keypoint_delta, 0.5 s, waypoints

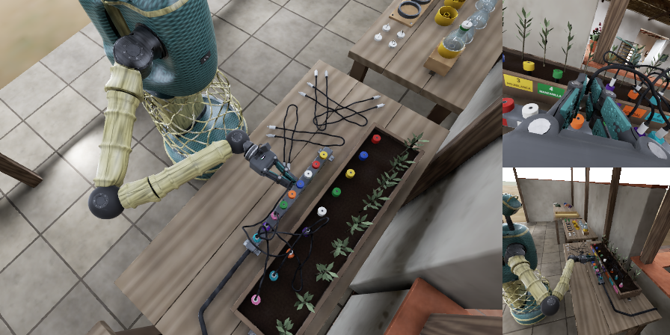R 79 965 376, 77 9 -63, -64 1 -77, 11. Camera 1100, -5 91 41, 100 5 0

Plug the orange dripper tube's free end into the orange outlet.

R508513494493499491507499508
